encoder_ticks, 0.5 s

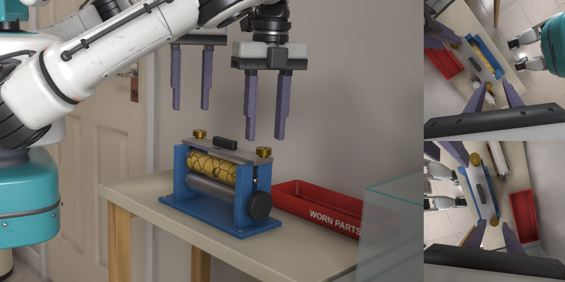R joints 126 29 -112 83 -59 92 147, 492 -161 999, 0 0 -100, 99 -15 0, 46. L joints 116 10 -84 83 115 -103 -25, 409 -7 1032, 0 0 -100, -98 21 0, 46. Torso joints 255. Base. Camera -11 -968 1201, 43 87 -23, 90 -43 3
3485,2375,774,2993,1381,3090,3725,46,3367,2156,1093,2987,3353,878,1766,46,255,0,0,2048

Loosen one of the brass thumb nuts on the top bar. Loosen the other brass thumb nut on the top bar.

3484,2377,774,2997,1379,3086,3727,46,3349,2173,1083,2971,3329,877,1048,46,256,0,0,2048
